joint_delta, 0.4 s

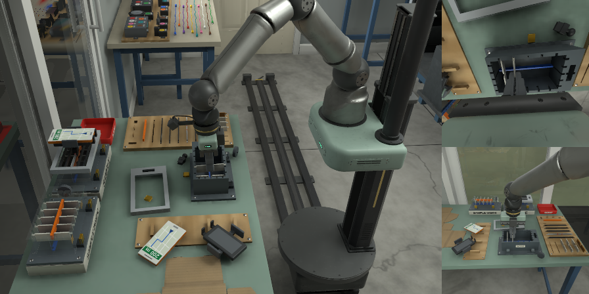R joints -24 39 13 86 -7 59 38, 521 313 918, -6 1 -100, -1 -100 -1, 2. Torso joints 487. Base. Camera 571 1276 1674, -7 -81 -58, -100 8 1

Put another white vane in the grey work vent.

R499501498502497492501498
